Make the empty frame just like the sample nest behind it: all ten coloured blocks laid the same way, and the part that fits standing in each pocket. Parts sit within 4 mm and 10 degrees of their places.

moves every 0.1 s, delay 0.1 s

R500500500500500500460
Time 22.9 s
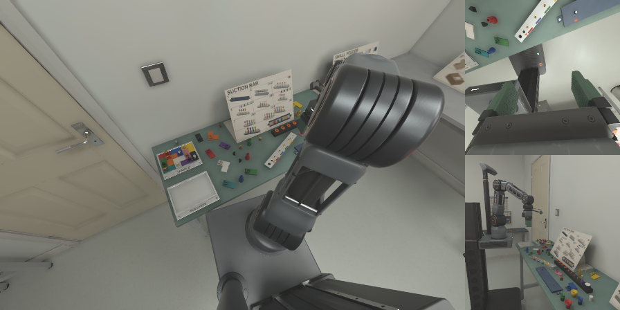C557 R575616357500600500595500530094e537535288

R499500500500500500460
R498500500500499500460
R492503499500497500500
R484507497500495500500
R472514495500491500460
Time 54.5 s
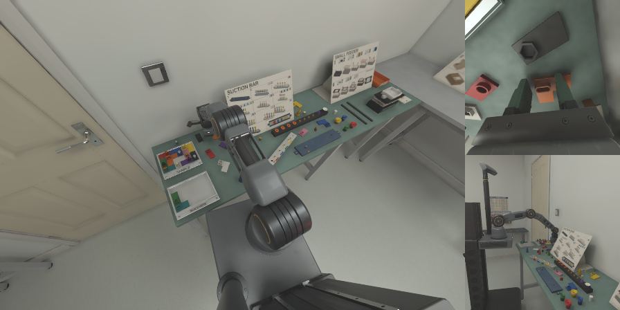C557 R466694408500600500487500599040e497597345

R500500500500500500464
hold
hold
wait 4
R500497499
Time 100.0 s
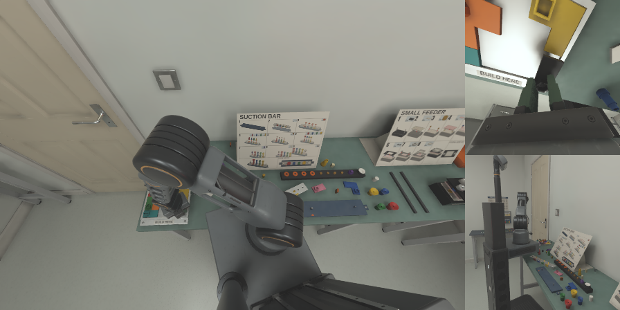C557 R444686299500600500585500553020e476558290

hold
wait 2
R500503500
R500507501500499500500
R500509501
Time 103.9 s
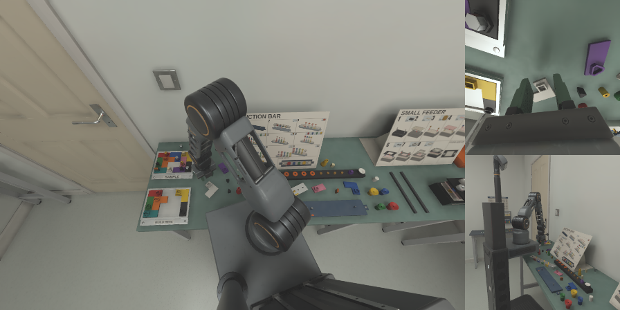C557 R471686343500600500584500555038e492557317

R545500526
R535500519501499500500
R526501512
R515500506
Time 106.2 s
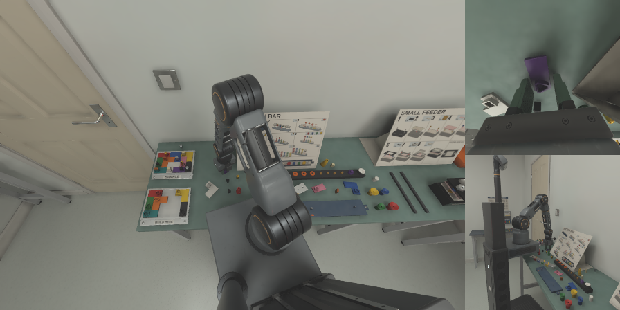C557 R491694354500600500583500556038e503563330

hold
hold
hold
hold
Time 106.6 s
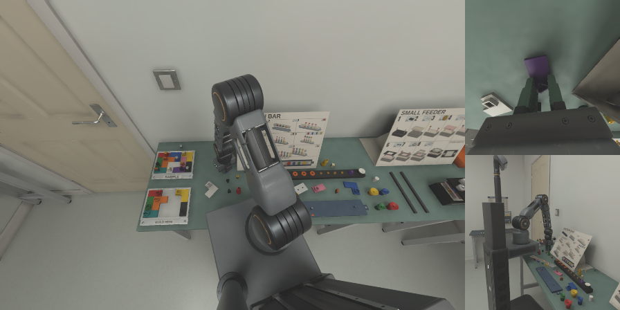C557 R491694354500600500583500556021e503563330

hold
R500498500
R499494499
R495488498500498500500
R489483496500496500500
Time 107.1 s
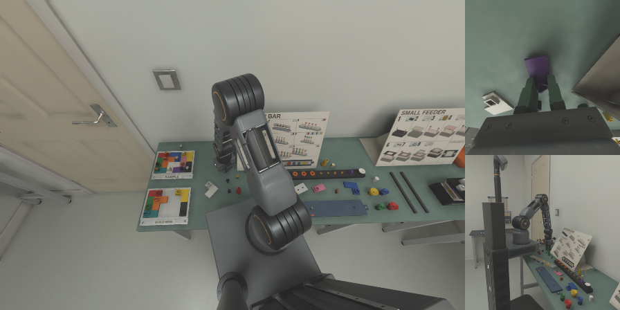C557 R490692353500600500583500556021e503562330

R478481492500492500500
R468482487499488500500
R457488480499483500500
R450494474500479500500
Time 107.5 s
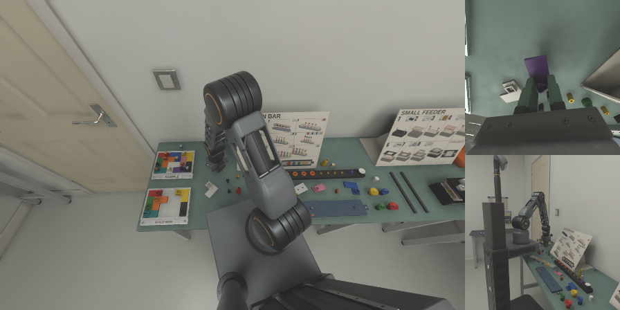C557 R480685349500600500575500567021e500557323

R447498467500477500500
R449500462499477501500
R452500457499477501500
R455500453499476501500
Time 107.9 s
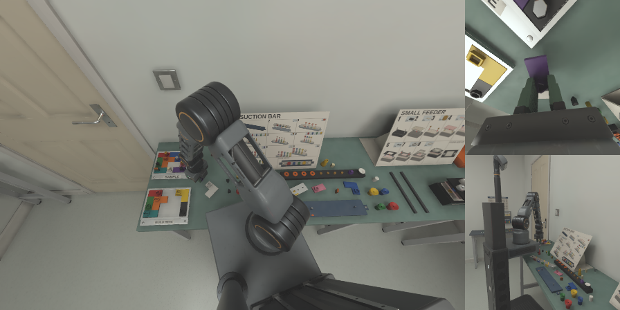C557 R458684335501600500549500587021e488557313

R460500450500476501500
R465501447499477501500
R471502448499479500500
R478502454499482500500
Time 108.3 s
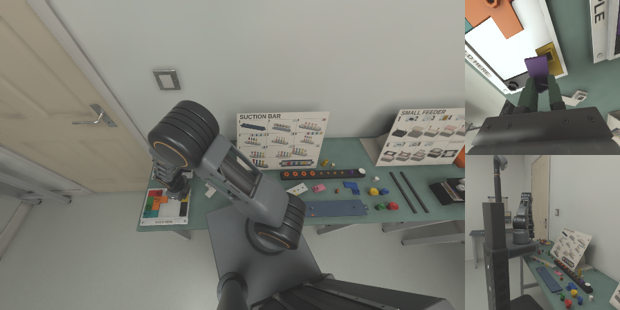C557 R442684314500600500517500599021e479558300

R485504464499485500500
R490505474499490501500
R495504485500494501500
R498502493
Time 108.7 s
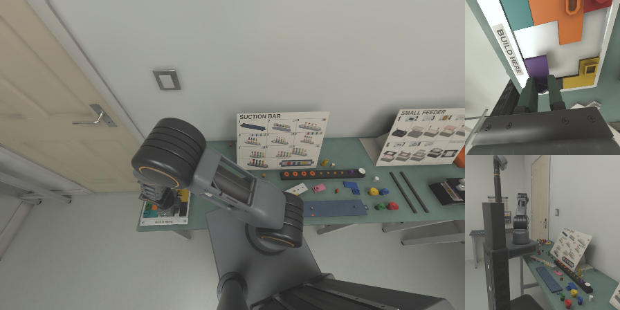C557 R436685300500600499498501600021e474560291

R500501498500499500500
R500501500
hold
R500500500
hold
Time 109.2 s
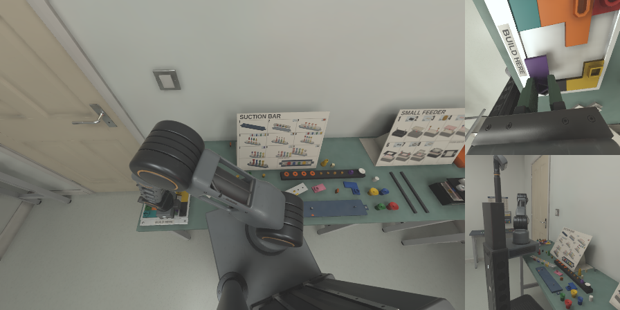C557 R436686299500600499496501600021e473560290

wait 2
R500503500
R500507500
R500509500
R499507500
R500506500
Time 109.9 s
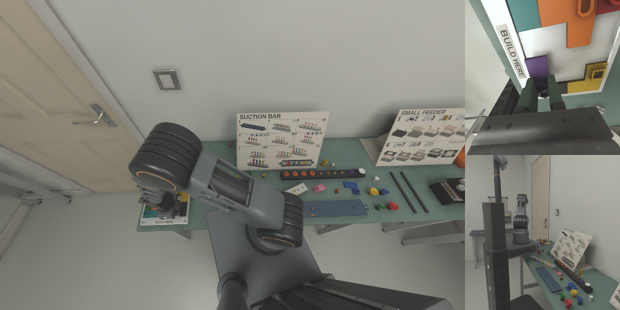C557 R436688299500600499496501600021e472562290

R500506500
R501505500
R501503499
R502503498
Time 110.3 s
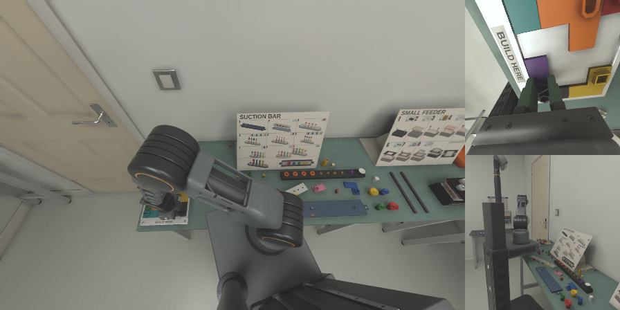C557 R436691299500600499496501600021e471564291

hold
hold
R501501500
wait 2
R500500500500500500510
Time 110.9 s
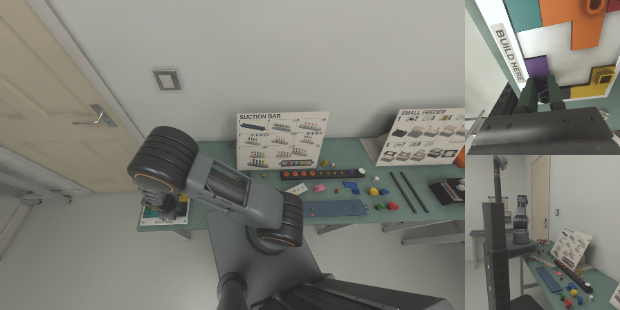C557 R436692298500600499496501600021e470564291

R500499500500500500508
hold
hold
hold
hold
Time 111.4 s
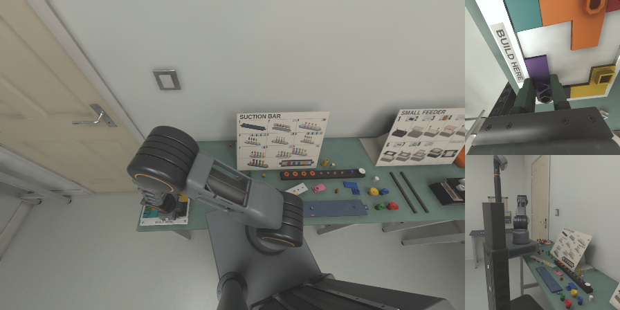C557 R436691298500600499496501600029e470564290

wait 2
R501497500
R501493500500500500508
R502484503500501500500
R505476507500504500500
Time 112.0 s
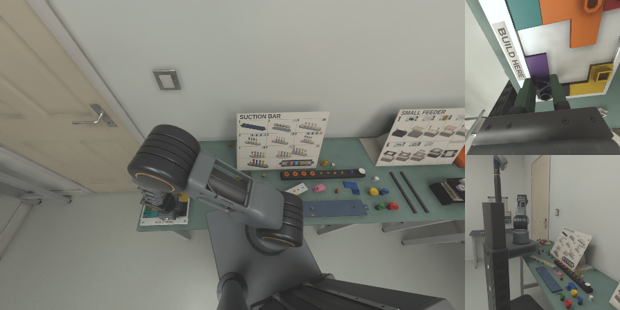C557 R437689298500600499497501600029e471563290

R512468515499508500500
R519464523500513500500
R529467532500519500500
R538474539500524499500
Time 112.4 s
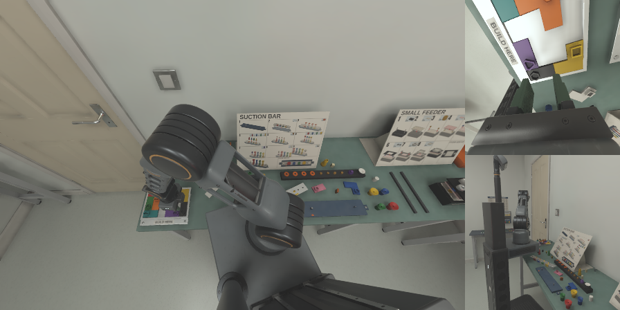C557 R443676306499600499511501599037e481553292

R547484543500528499500
R552492544500530500500
R557498542500531500500
R559500539500531499500
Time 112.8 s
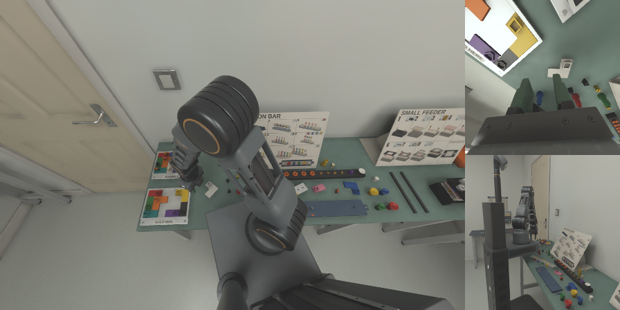C557 R462670324499600499549502587037e495546299

R562501535501532499500
R564501531501531499500
R566500527500531499500
R567500524500531499500
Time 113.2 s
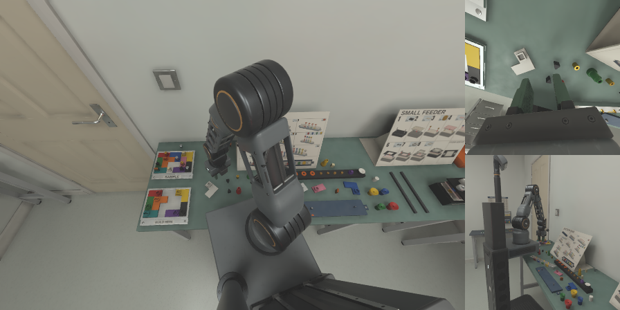C557 R488670338499600499583501556037e508543307

R568501520501531499500
R569501516501531499500
R570500512500532499500
R571500508500532499500
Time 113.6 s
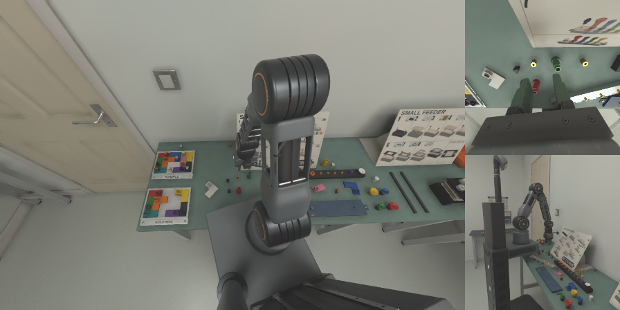C557 R516670345498600500599502515037e522542311

R572501504500531499500
R572501500500531498500
R572501496500531498500
R570501492500531499500
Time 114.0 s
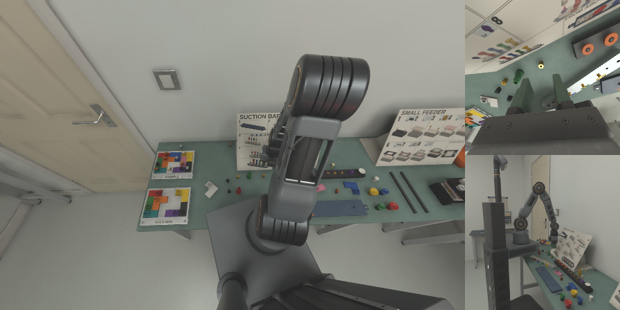C557 R546670346499600500595501470037e537542312

R570501488500532499500
R569502484499531499500
R567507480499531499500
R565514477500530499500
